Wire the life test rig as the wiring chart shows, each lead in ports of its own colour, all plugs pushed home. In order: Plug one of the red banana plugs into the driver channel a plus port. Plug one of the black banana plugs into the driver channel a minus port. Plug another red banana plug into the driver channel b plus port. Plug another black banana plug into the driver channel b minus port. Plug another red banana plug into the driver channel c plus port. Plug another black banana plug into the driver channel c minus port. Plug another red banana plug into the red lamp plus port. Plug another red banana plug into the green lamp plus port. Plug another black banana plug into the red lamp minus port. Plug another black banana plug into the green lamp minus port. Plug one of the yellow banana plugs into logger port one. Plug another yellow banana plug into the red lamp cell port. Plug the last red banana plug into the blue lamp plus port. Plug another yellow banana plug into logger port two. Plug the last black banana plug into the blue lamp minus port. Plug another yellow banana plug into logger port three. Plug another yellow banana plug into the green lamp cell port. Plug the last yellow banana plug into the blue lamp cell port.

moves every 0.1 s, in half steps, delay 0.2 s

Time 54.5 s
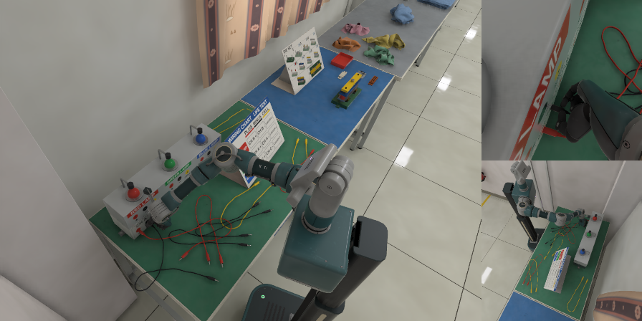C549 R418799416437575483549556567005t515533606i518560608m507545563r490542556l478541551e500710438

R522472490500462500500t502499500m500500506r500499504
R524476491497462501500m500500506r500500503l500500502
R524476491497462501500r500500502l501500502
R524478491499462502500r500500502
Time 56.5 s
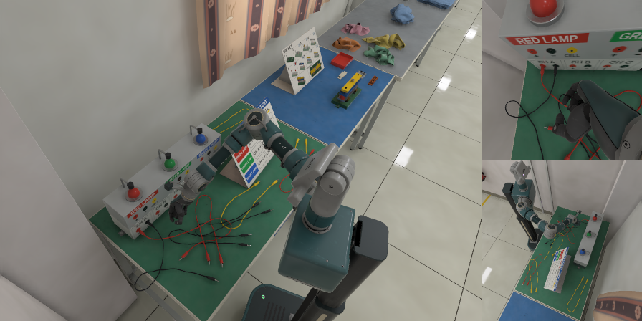C549 R447783406492568427441555558011t517529606i517566608m506544574r490540566l479539559e529699466

R538498485501464511500e523504514
R538500485500464513500e520506511
R538502485500464513500
R540506486502464513500
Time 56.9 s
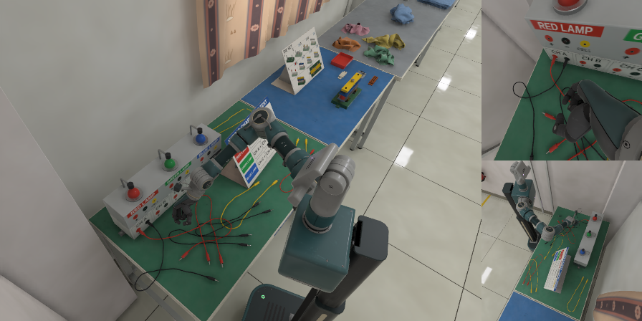C549 R455782404507568427424550541011t517529606i517566608m506544574r490540566l479539559e533699469

R541506484501464515500
R542506482503464516500
R539508483503466516500
R539510483505468518500
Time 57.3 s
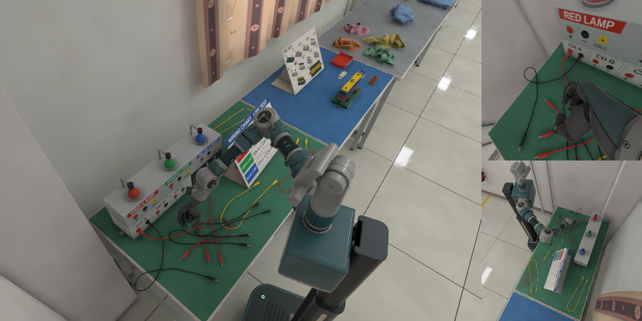C549 R464784401520571432410541517011t517529606i517566608m506544574r490540566l479539559e538703471

R539514483506468519500
R540516481506468521500
R540518481508470521500
R538520481508472521500
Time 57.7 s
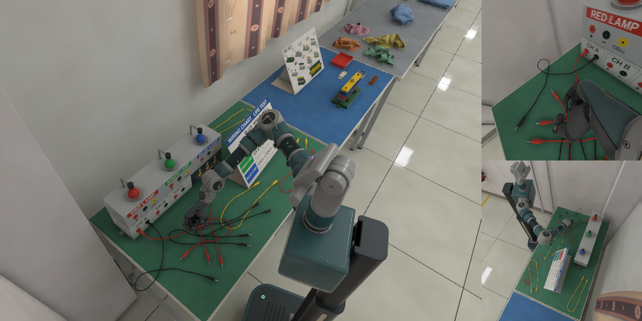C549 R472787398525576440404528496011t517529606i517566608m506544574r490540566l479539559e542706473

R537524478509472524500e510508503
R535530478508474526500
R531532476508474526500
R524534476508478521500
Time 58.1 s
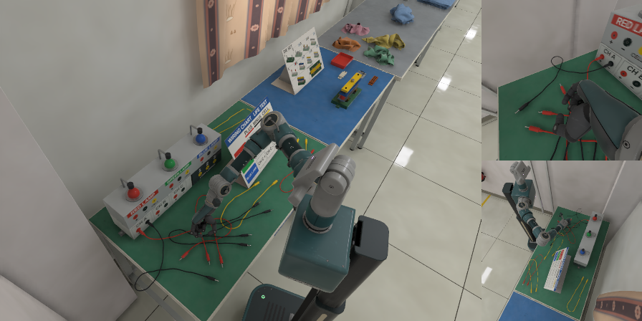C549 R479792395523584450403513477011t517529606i517566608m506544574r490540566l479539559e545708473

R518534476506482519500
R511532478504488514500
R506528483502492507500
R502516488501494503500
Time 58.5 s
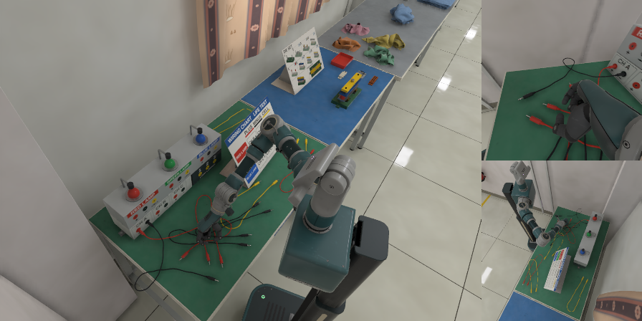C549 R483800391517589457407501464011t517529606i517566608m506544574r490540566l479539559e545714472

hold
hold
hold
R497506491500504500500
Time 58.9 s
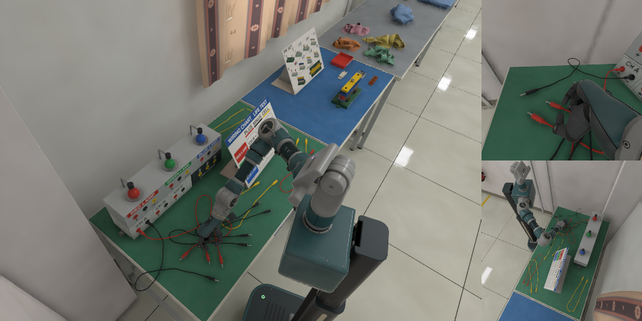C549 R483802390518589458408500462011t517529606i517566608m506544574r490540566l479539559e543715471

R491512482500506500500
R488520477500508500500
R486524479501508503500
R488530479501506503500
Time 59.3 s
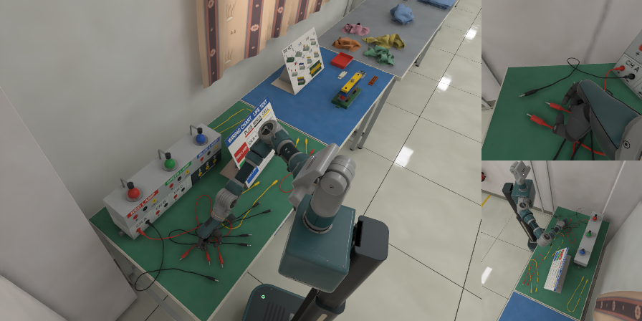C549 R482804388517589457407500464011t517529606i517566608m506544574r490540566l479539559e543721470

R492532485
R495528490500502500500
R497524495500502500500
R501518496
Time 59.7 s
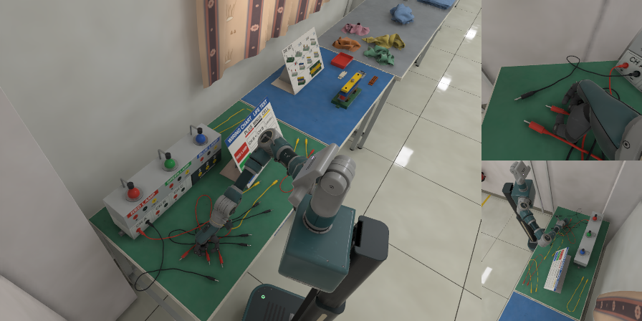C549 R479810385515589457405500468011t517529606i517566608m506544574r490540566l479539559e543728468

R503512499
R501506498
hold
hold
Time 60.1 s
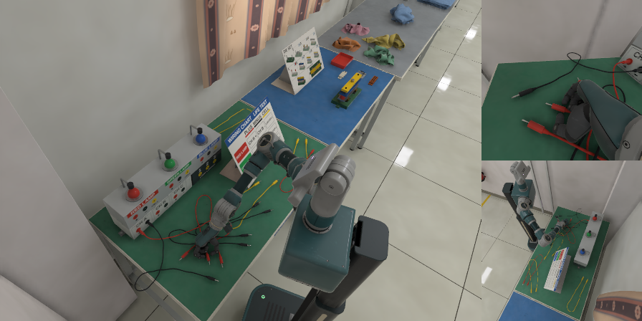C549 R479814385514589457405500468011t517529606i517566608m506544574r490540566l479539559e543730467

Rt500503500i500497500
Rt500505500i500495500
hold
Ri500495500
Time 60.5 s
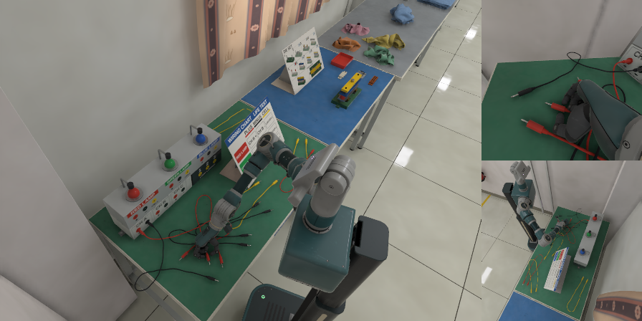C549 R479814385514589457405500468009t517530606i518564608m506544574r490540566l479539559e543730467

Ri500495500
Rt500501500i500495500
Rt500502500
Rt501502499i501497498m500500499
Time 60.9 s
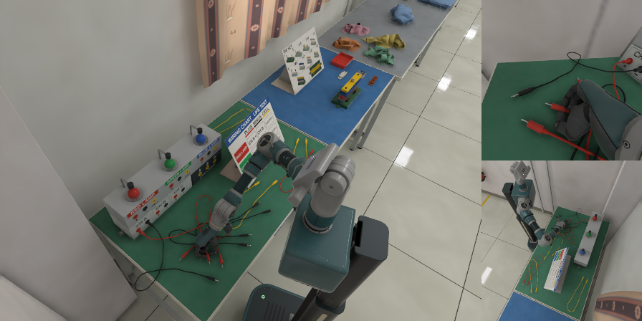C549 R479814385514589457405500468002t517533607i518558608m507544574r490540566l479539559e543730467

Rt501506496i501493495m500500497r500500497l500501498
Rt501509494i502490493l501500497
R501498496t501510495i502489495m500500497r500500497l501501497
R501494496i502490495m500500497r500500497l501501498
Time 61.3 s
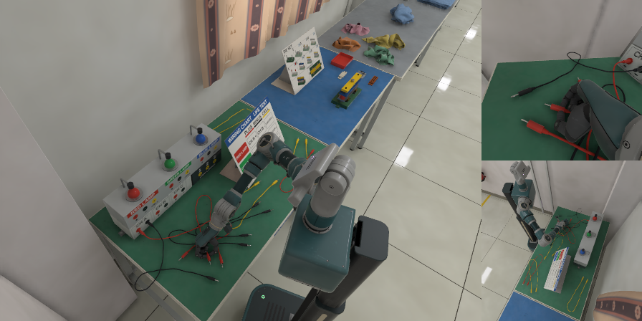C549 R479814385514589457405500468000t518535605i519556607m507544572r490540563l479539557e543730467

R503488497m500500497r500500497l500500498
R501482498t501510495m500500497r500500497l500500498
R500476500m500500497r500500497l500500498
R499470502
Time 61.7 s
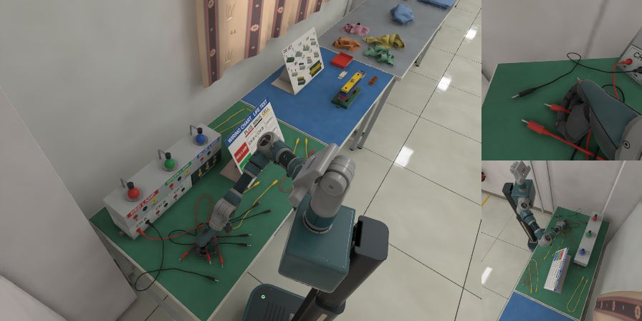C549 R479812385514589457405500468000t518535606i519556608m507544569r490540560l479540555e543729467

R501470503m500500497r500501498l500501498
R502480501
hold
Rm500501498r499501499l500501499
